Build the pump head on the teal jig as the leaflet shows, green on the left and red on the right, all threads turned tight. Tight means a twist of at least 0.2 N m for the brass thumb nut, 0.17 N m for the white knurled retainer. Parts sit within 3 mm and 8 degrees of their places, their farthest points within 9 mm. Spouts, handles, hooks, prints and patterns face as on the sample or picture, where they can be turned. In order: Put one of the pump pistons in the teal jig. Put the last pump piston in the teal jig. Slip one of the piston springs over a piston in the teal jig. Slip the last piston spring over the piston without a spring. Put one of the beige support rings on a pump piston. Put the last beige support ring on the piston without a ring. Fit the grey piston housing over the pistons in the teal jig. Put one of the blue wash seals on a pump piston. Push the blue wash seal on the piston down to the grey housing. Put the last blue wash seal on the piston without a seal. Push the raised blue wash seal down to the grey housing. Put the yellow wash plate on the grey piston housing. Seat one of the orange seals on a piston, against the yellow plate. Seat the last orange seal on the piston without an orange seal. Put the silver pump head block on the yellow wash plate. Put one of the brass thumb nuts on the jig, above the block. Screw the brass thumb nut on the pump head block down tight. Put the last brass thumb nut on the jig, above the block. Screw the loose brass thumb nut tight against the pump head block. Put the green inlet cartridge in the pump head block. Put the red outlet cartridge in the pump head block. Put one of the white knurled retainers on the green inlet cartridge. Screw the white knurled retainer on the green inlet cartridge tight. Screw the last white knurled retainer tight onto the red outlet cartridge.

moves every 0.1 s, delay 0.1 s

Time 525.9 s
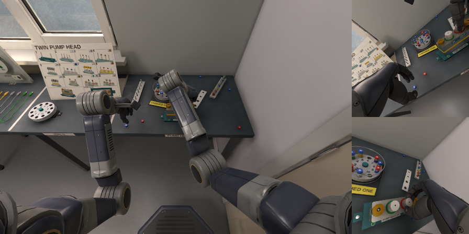C552 R512632374500600500566500575019t514529624i524563626m507563625r491540561l479539555e526613289 L448626349500600500500500400029t515475624i524431625m506431626r490460566l478461560e452630270 E500552

R501499499499457500500m500502500l500500501
R501499499500447500500m500502500
R501500499500445500500
R501500499500445500500t501500500i500501500r500500501l500500501
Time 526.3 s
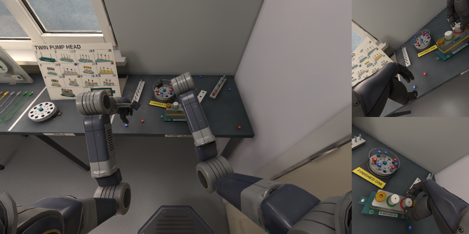C552 R512632375500600500519500598023t514527624i524566626m507565625r490540562l479539556e532619285 L448626349500600500500500400029t515475624i524431625m506431626r490460566l478461560e452630270 E500552

R500499499500445500500r500500502l500500502
R500499499500446501500
R501499499500449501500t501504500i499495500m500496500r500500503l500500502
R501499499500468501500t500505500i499494500m500495500
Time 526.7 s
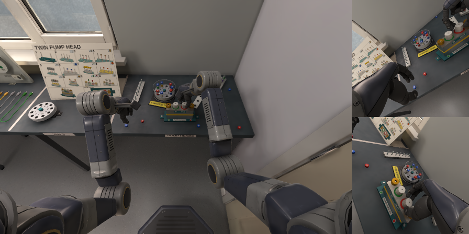C552 R512632375501600500434500575024t515527624i524567626m507566625r491540564l479539558e542617292 L448626349500600500500500400029t515475624i524431625m506431626r490460566l478461560e452630270 E500552

R500499499500492501500t500505500i499494500m500495500l500500501
R500500499499521500500t500502499i500498499m500499499
R500500498499544500500t500507498i500496499m500498499r500500499l500500499
R500500498500553500500t502511497i499495498m499496498r500500497l501500497
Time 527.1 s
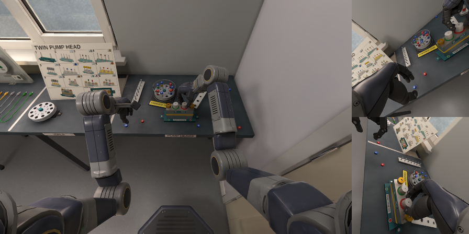C552 R512632375500600499437501578020t514529625i524563626m507564626r491540566l479539559e541619289 L448626349500600500500500400029t515475624i524431625m506431626r490460566l478461560e452630270 E500552

R500500499501555500500t503512497i499494498m499494498
R500500499500555500500t503512497i499493498m499493497r500500497l501501497
R500499499500555500500r499500497
R500499500500555499500m500494498l500500498
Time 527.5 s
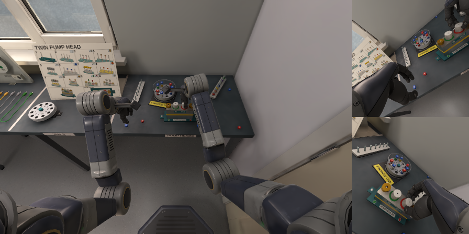C552 R512632375499600500514501599018t514530624i524563626m506563625r491540563l479540556e532619286 L448626349500600500500500400029t515475624i524431625m506431626r490460566l478461560e452630270 E500552

R500499500500551499500r500500497l500500498
R501499499500532499500
R501499499500512499500r500501497l500501498
hold
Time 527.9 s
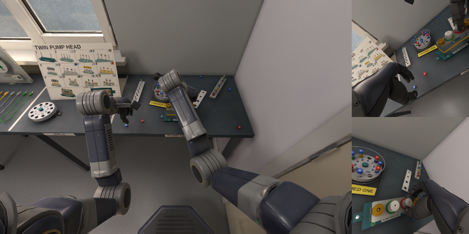C552 R512632375500600500567500575018t514530624i525562626m506562625r490540560l479540554e526613289 L448626349500600500500500400029t515475624i524431625m506431626r490460566l478461560e452630270 E500552

hold
Rt504512497i498494498r500501498l500501498
hold
hold
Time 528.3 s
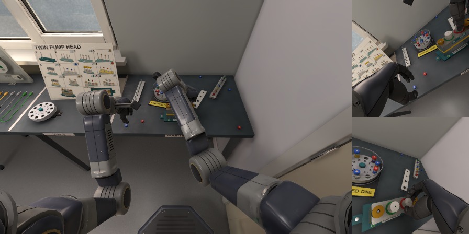C552 R512632374500600500567500574018t514530624i524562626m506562625r490541558l478541552e525613289 L448626349500600500500500400029t515475624i524431625m506431626r490460566l478461560e452630270 E500552

R501500499m500495498r499501499
hold
hold
Rt501506498i499497499m500498499
R501500500500496500500t499500500i500499500m499500500r501500500
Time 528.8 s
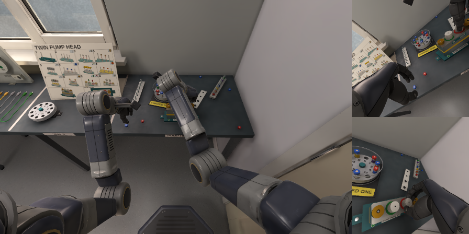C552 R512632375500600500567500574018t515530624i524563626m506562625r490542556l478542551e526613289 L448626349500600500500500400029t515475624i524431625m506431626r490460566l478461560e452630270 E500552

R501500500500477500500t500499500i500501500m500502500
R501500499500457501500t500498500i500503500m500503500
R501500498500447500500t500498500i500503500
R501499499500445500500m500502500
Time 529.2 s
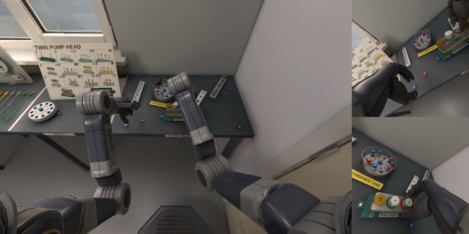C552 R512633375501600499520501598023t515527625i524565626m506565625r491542556l478542551e533619285 L448626349500600500500500400029t515475624i524431625m506431626r490460566l478461560e452630270 E500552

R500499499500445501500t500499500i500502500r499499502l500499502
R500499499500445501500t500501500i500501500r499499504l500499503
R500499499501445501500t500501500l501498506
R501498499501449501500t500505500i500495500m500496500r500499508l501498507
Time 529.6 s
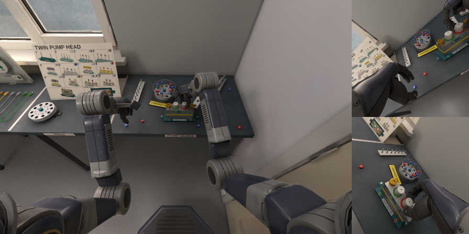C552 R512633375501600500450501587025t515526625i524567626m506566625r490541559l478541553e539620287 L448626349500600500500500400029t515475624i524431625m506431626r490460566l478461560e452630270 E500552

R501498499500468501500t500506500i500494500m501495500
R500499499500492501500i500494500
R500500498500521500500t500502499i500497499m500499499e491507489
R500500498500544500500t500507498i499496499m500498499r500500499
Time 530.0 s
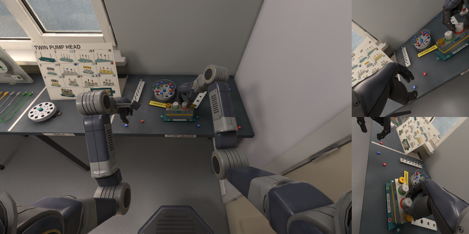C552 R512633374500600500430500572019t514529625i524563626m507563626r490540566l479539559e542617291 L448626349500600500500500400029t515475624i524431625m506431626r490460566l478461560e452630270 E500552

R500500498500553500500t502511497i499495498m499495498r500500497l500500498
R500499499500555500500t503513497i499493498m500494498l501500497
R500499500500555500500t503511497r500500497
R500499500500556500500i498493498r500500497l501501497
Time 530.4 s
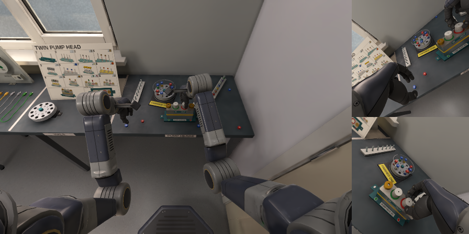C552 R512633374500600499493501600018t514531624i525563626m506563625r490540563l479539557e537620285 L448626349500600500500500400029t515475624i524431625m506431626r490460566l478461560e452630270 E500552

R500499500500556499500t503512497
R500499500501552499500t503509498i499495499m499496499l500500499
R500498499501532499500t501503500i500499500m500499500r500500501l500499501
R501499499500508499500t500499500i501501500m500501500
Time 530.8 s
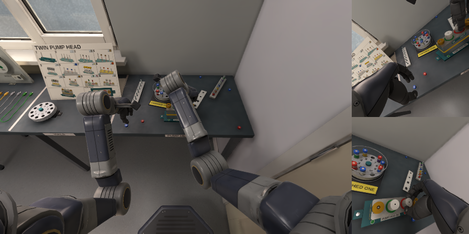C552 R512633374500600500565500576018t514530625i524563626m506563626r490540561l479539555e526613289 L448626349500600500500500400029t515475624i524431625m506431626r490460566l478461560e452630270 E500552

R501499500500479500500t500498500i500502500m501502500
R501499499500457500500t500497500i500504500m500504500
R501499499500447500500i500503500
R501499499500445500500i500503500m500501500r500500501l500500501
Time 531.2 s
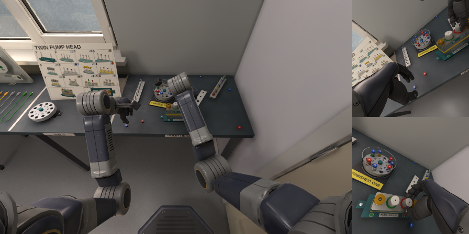C552 R512633374500600499530500596024t514527625i524566626m507566626r490540562l479539556e530617286 L448626349500600500500500400029t515475624i524431625m506431626r490460566l478461560e452630270 E500552

R501499499500445500500t501500500i500501500r500500502l500500502
R501500499500445501500r500500502
R500499500500445501500i499499500r500500502l500500502
R500498500500449501500t501506500i499494500m500495500r500500503l500500502
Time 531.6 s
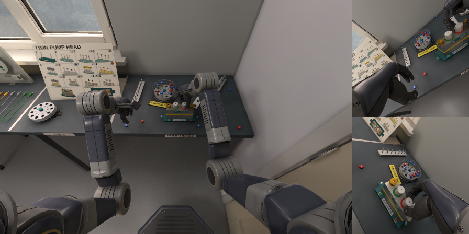C552 R512633375501600500450501587026t514526625i525568626m507566626r490540564l479539558e539620287 L448626349500600500500500400029t515475624i524431625m506431626r490460566l478461560e452630270 E500552

R501499499500468501500t501507500i499493500m500494500
R501499499500493501500i500493500m500494500
R500500498500522500500t500504499i500496499m499498499
R500500498500543500500t500508497i499495498m499497498r500501499l501501499
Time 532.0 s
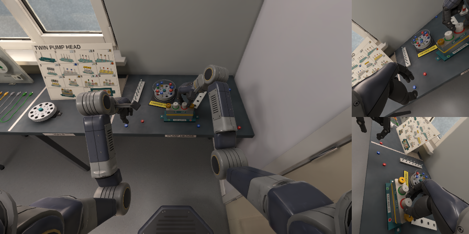C552 R512633375500600500426500567019t515529626i524563627m507563626r490540566l478539560e543616293 L448626349500600500500500400029t515475624i524431625m506431626r490460566l478461560e452630270 E500552

R500500498500553500500t501513496i499493497m499495497r500500497l501500497
R500500499500555500500t503514496m500494497l501500497
R500499499500555500500t503513497r500500497l501500497
R500499499500555500500i498493498r500500497l501500497
